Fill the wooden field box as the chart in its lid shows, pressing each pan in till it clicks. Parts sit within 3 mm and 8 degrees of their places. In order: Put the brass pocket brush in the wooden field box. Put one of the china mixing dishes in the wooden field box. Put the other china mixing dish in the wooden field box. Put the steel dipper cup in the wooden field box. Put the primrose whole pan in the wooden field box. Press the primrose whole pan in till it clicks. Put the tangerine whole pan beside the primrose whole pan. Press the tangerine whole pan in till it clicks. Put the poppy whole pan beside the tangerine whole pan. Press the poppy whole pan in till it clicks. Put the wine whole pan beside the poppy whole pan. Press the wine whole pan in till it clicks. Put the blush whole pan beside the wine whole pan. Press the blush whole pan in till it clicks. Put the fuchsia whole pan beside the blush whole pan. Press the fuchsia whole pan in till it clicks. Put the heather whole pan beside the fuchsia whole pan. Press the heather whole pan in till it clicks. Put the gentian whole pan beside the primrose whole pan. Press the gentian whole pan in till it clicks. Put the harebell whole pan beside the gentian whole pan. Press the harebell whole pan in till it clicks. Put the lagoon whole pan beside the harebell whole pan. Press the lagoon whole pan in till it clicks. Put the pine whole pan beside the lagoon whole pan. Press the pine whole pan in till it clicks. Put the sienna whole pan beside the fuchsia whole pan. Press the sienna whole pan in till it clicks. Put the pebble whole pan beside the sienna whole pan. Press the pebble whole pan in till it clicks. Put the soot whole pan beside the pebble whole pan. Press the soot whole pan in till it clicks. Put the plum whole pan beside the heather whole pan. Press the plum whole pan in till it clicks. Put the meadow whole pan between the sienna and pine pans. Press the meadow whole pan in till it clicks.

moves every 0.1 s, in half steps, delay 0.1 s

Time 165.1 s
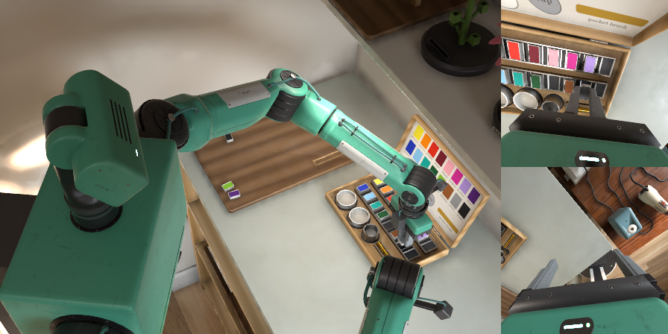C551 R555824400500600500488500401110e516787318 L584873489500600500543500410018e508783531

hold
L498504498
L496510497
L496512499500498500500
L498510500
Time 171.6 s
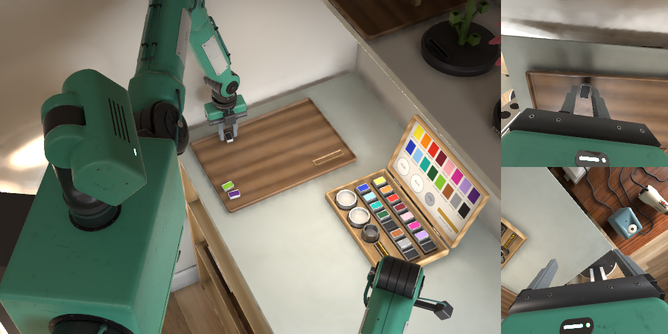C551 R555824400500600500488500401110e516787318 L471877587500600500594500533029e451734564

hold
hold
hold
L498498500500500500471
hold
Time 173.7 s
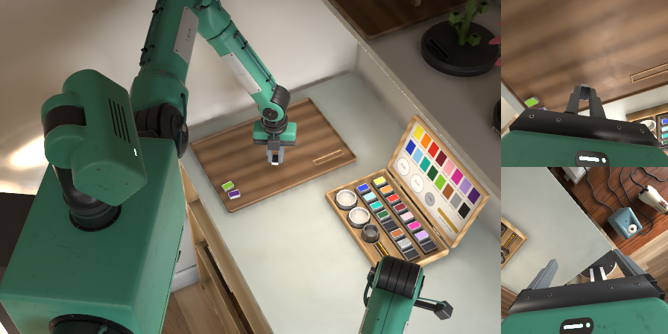C551 R555824400500600500488500401110e516787318 L510869551500600500599500483018e458740564

L589496414500534500500
L592498413500536498500
L589498414500534498500
L589496414500534498500e563574474
L589496414500534498500
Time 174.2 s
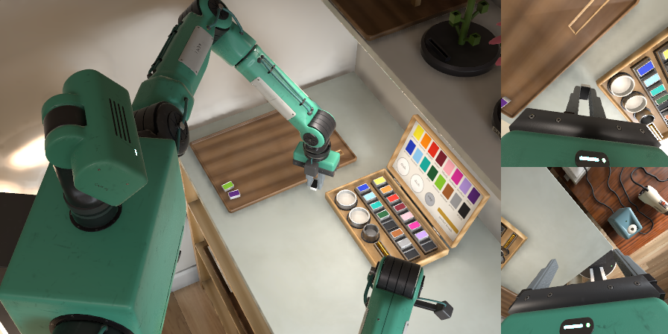C551 R555824400500600500488500401110e516787318 L536869528500600500588500452018e471760560

L591496415500534498500
L590496413500534500500
L592496413502534500500
L592496413502534498500
L589496414500532498500e584544432
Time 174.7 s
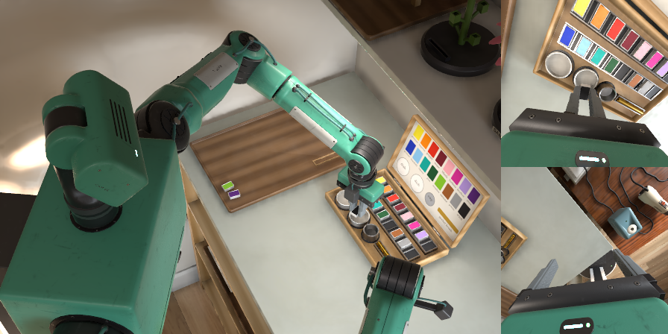C551 R555824400500600500488500401110e516787318 L561869505499600500568501426018e491777547

L589496416500532498500
L584496422500528498500
L572498431500524498500
L554504448500518498500
L536510467500512500500
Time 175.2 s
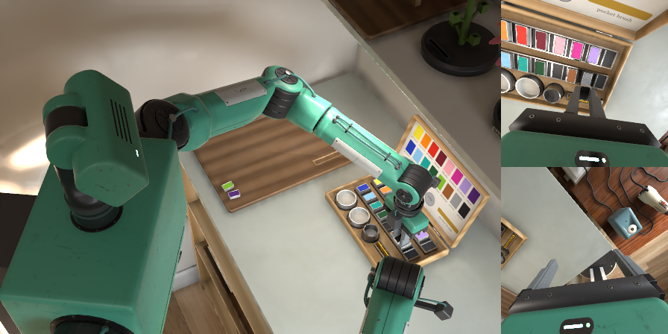C551 R555824400500600500488500401110e516787318 L584869484500600500546500411018e510785529

L518514483
L505510495
L498506500
L496500499
hold
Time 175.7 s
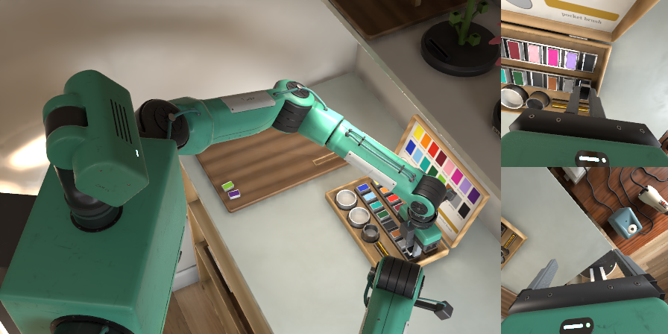C551 R555824400500600500488500401110e516787318 L588872482500600500543500410018e512787525

hold
L496504499
L496512499
L496514499
L496512497
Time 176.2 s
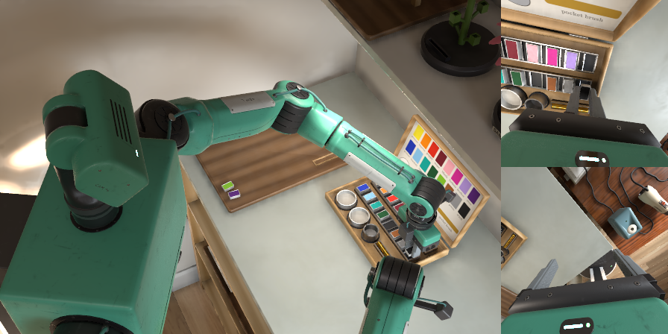C551 R555824400500600500488500401110e516787318 L588874482500600500543500410018e512788524

L496508497
L496504497
L496502497
hold
hold
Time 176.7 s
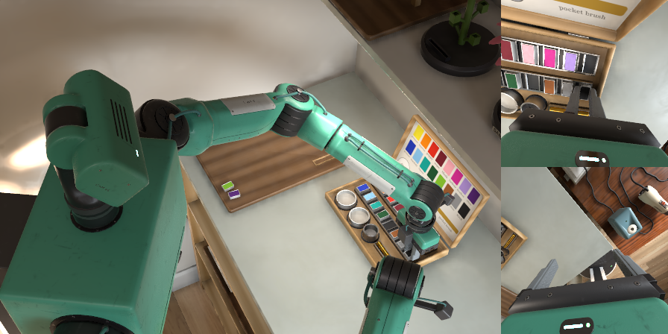C551 R555824400500600500488500401110e516787318 L588876481500600500543500410018e512789524

L496498497500500500510
L496498497500500500504
hold
L498496500
L498494500
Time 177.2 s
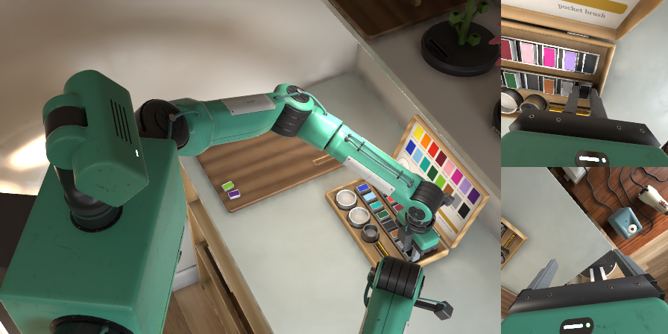C551 R555824400500600500488500401110e516787318 L588877481500600500543500410022e512789524

L500484500
L500474498
L505480487
L509494475
L508504479e519502477
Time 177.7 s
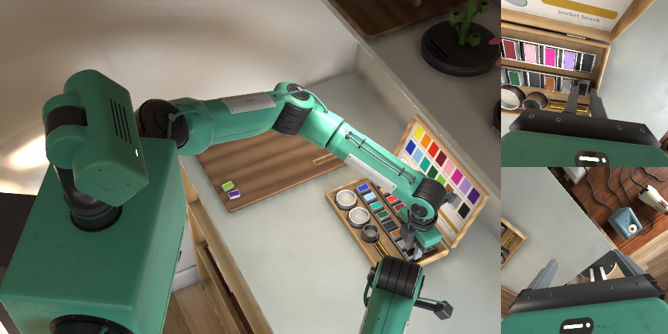C551 R555824400500600500488500401110e516787318 L589873479500600500543500410022e513788523

L504512491
L500530498
L496546499
L496550499
L496550499
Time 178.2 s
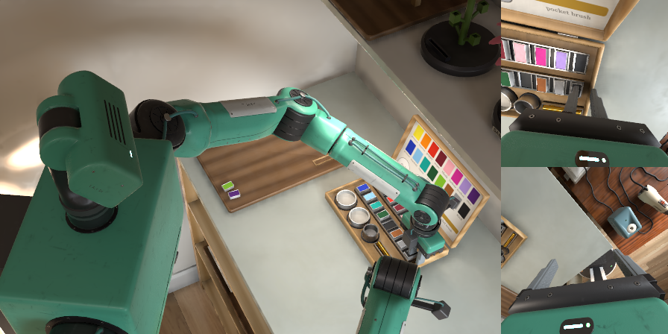C551 R554823400500600500488500401110e516787318 L590875478500600501543501410023e515789520

hold
hold
L496512501
L491480502
L478464508
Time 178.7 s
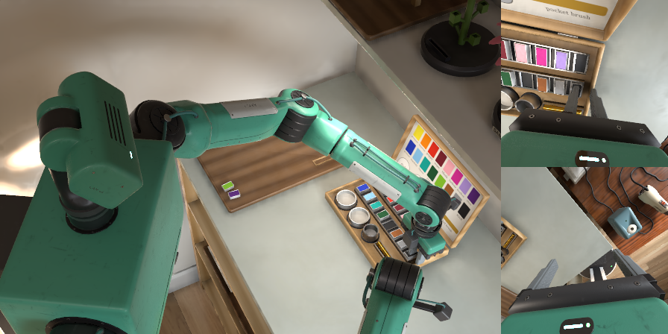C551 R556825400499600500487500401110e516787318 L590874478499600502543502410022e515788521

L455460519496502497500
L424472531e457476560
L408488540498502498500e445474566
L398500548500504500500
L395502554
